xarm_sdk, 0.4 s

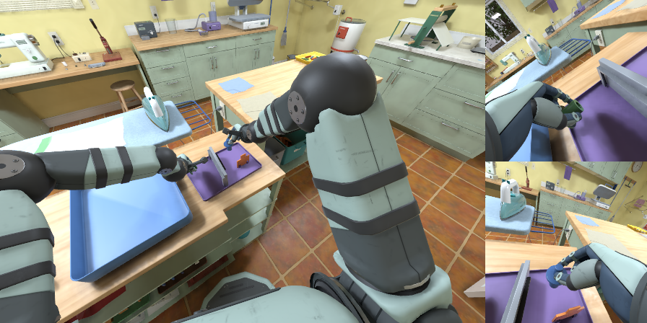R 622 -88 960, 20 48 -85, 96 -27 7, 1, tips 14 31 104, 19 53 108, 5 36 63, -8 33 56. L 591 84 877, 21 -26 -94, -92 -37 -10, 9, tips 17 -25 105, 19 -57 107, 5 -37 63, -8 -34 55. Base. Head -14 49. Camera 131 -19 1405, 63 -16 -76, -24 -97 0
right.set_servo_cartesian([621.5, -88.2, 960.2, 175.4, -31.2, 76.4])
right.set_gripper_position(13)
right.move_thumb(14.1, 30.9, 103.8)
right.move_index(18.8, 53.0, 107.5)
right.move_middle(4.9, 36.5, 62.5)
right.move_ring(-8.3, 33.4, 55.5)
left.set_servo_cartesian([590.7, 84.3, 876.9, -174.0, -18.6, -70.1])
left.set_gripper_position(93)
left.move_thumb(17.0, -25.2, 105.1)
left.move_index(19.0, -56.7, 107.3)
left.move_middle(5.0, -36.6, 62.6)
left.move_ring(-8.4, -34.2, 55.5)
base.move(0.0, 0.0, 0.0)
head.move(-14.0, 49.1)

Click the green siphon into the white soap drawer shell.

right.set_servo_cartesian([621.7, -88.3, 960.2, 175.3, -31.2, 76.4])
right.set_gripper_position(0)
right.move_thumb(17.2, 45.3, 98.4)
right.move_index(17.5, 39.3, 103.0)
right.move_middle(4.9, 36.5, 62.2)
right.move_ring(-8.3, 33.3, 55.5)
left.set_servo_cartesian([564.1, 52.8, 876.7, -173.6, -5.5, -78.7])
left.set_gripper_position(0)
left.move_thumb(18.2, -38.0, 101.5)
left.move_index(18.0, -45.8, 104.7)
left.move_middle(4.9, -36.6, 62.2)
left.move_ring(-8.4, -34.0, 55.3)
base.move(0.0, 0.1, 0.0)
head.move(-13.9, 49.0)
